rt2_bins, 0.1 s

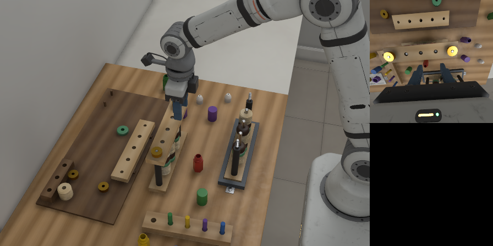R 536 -80 199, -1 0 -100, 0 -100 0, 45. Base. Camera 274 777 1082, 19 -66 -72, -96 -27 -1

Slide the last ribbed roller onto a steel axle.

0 143 141 125 128 128 128 151 128 128 128
